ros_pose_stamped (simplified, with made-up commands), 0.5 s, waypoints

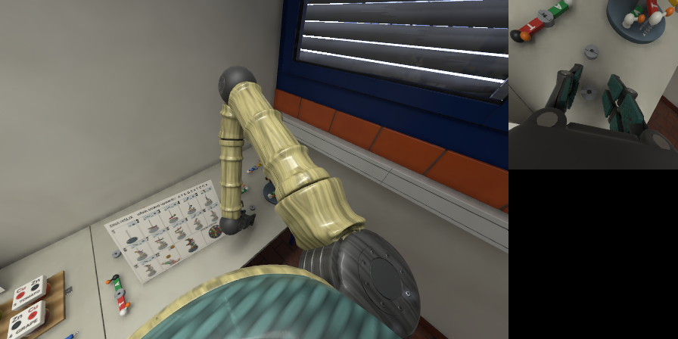R 488 -350 60, 27 -58 -77, -91 -42 -1, 46. Base. Head -42 43. Camera 112 -55 840, 54 -49 -68, -67 -74 0
pose: {position: {x: 0.4884, y: -0.3495, z: 0.0600}, orientation: {x: 0.790, y: -0.508, z: 0.290, w: 0.182}}
gripper: {position: 0.0459}
base: {forward: 0.0000, left: 0.0000, turn_left: 0.000}
head: {pan: -0.733, tilt: 0.750}

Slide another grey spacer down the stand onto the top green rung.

pose: {position: {x: 0.4885, y: -0.3523, z: 0.0320}, orientation: {x: 0.785, y: -0.515, z: 0.290, w: 0.183}}
base: {forward: 0.0007, left: 0.0000, turn_left: 0.000}
